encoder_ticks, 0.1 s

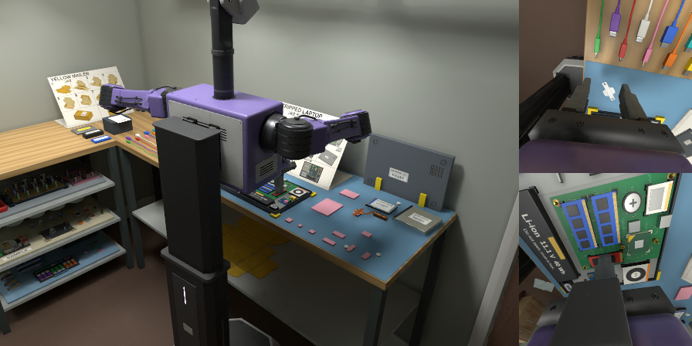R joints 86 14 66 107 -77 -85 36, 352 0 36, 1 -7 -100, 100 -10 2, 0. L joints 92 107 63 138 -83 -89 -36, 288 379 83, 0 1 -100, 99 -10 0, 52. Torso joints 843. Base. Camera -840 -837 840, 70 55 -45, 62 -78 1
3029,2213,2802,3269,1176,1077,2460,0,3098,3271,2767,3616,1102,1036,1634,52,843,0,0,2048

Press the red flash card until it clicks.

3036,2212,2800,3270,1187,1078,2459,0,3099,3270,2770,3615,1108,1032,1634,52,841,0,0,2048
